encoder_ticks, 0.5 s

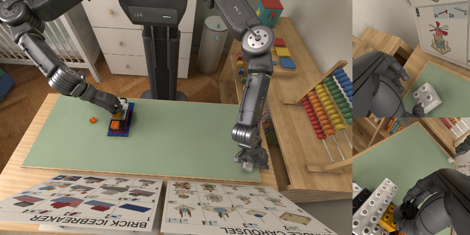R joints 66 54 -86 102 105 -53 -56, 438 -137 132, -1 0 -100, -4 100 0, 24, tips 12 20 104, 20 56 105, 4 57 105, -8 36 47, -18 35 43. L joints 77 35 -118 48 63 -58 103, 614 446 50, 0 0 -100, -36 -93 0, 26, tips 13 -12 91, 13 -66 91, 5 -36 62, -8 -34 55, -18 -33 50. Torso joints 741. Base. Camera 803 132 700, -51 0 -86, -5 100 3
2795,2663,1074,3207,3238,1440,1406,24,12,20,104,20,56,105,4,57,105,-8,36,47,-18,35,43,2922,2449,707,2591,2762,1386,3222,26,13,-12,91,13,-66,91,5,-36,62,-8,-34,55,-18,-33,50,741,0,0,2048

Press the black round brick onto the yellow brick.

2795,2662,1074,3206,3238,1440,1406,9,15,48,94,18,43,101,4,43,99,-8,36,47,-18,34,43,2919,2443,708,2580,2762,1389,3219,26,13,-12,91,13,-66,92,5,-36,62,-8,-34,55,-17,-33,49,741,0,0,2048
